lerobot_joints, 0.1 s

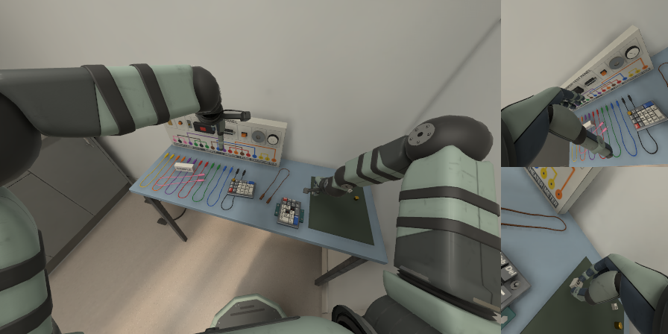R joints 125 28 1 108 12 24 -8, 518 -351 65, 1 0 -100, 94 -33 1, 5, tips 13 27 105, 13 52 106, 6 37 58, -8 35 51. L joints 147 -1 43 85 44 -24 -3, 571 26 360, 0 0 -100, -100 0 0, 81, tips 13 10 103, 18 -89 104, 3 -89 105, -11 -90 102. Torso joints 772. Base. Camera 134 -12 684, 67 -9 -73, -13 -99 0
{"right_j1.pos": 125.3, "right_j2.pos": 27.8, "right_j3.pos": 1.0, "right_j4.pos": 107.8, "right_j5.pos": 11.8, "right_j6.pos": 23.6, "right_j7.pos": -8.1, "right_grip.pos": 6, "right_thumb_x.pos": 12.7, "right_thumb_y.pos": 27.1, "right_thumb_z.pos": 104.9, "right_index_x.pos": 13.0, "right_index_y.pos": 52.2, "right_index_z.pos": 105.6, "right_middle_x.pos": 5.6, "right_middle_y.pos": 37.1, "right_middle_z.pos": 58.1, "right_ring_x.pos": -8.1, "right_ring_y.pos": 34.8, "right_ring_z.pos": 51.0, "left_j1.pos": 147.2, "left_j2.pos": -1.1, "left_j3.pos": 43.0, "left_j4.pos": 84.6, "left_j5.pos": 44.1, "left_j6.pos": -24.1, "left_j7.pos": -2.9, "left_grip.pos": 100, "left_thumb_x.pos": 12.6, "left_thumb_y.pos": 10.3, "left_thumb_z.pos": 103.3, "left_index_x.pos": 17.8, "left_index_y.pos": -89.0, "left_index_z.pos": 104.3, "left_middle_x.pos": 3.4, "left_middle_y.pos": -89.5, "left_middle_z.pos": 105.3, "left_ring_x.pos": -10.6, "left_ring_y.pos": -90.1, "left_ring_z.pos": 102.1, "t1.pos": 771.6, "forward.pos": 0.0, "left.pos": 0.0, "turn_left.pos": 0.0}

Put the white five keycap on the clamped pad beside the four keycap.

{"right_j1.pos": 124.7, "right_j2.pos": 20.8, "right_j3.pos": 7.7, "right_j4.pos": 116.3, "right_j5.pos": 22.2, "right_j6.pos": 29.8, "right_j7.pos": 6.7, "right_grip.pos": 0, "right_thumb_x.pos": 13.3, "right_thumb_y.pos": 32.3, "right_thumb_z.pos": 103.5, "right_index_x.pos": 13.7, "right_index_y.pos": 47.3, "right_index_z.pos": 104.2, "right_middle_x.pos": 5.6, "right_middle_y.pos": 37.0, "right_middle_z.pos": 58.0, "right_ring_x.pos": -8.1, "right_ring_y.pos": 34.8, "right_ring_z.pos": 50.9, "left_j1.pos": 147.2, "left_j2.pos": -1.1, "left_j3.pos": 43.0, "left_j4.pos": 84.6, "left_j5.pos": 44.1, "left_j6.pos": -24.1, "left_j7.pos": -2.9, "left_grip.pos": 100, "left_thumb_x.pos": 12.6, "left_thumb_y.pos": 10.3, "left_thumb_z.pos": 103.3, "left_index_x.pos": 17.8, "left_index_y.pos": -89.0, "left_index_z.pos": 104.3, "left_middle_x.pos": 3.4, "left_middle_y.pos": -89.5, "left_middle_z.pos": 105.3, "left_ring_x.pos": -10.6, "left_ring_y.pos": -90.1, "left_ring_z.pos": 102.1, "t1.pos": 771.6, "forward.pos": 0.0, "left.pos": 0.0, "turn_left.pos": 0.0}
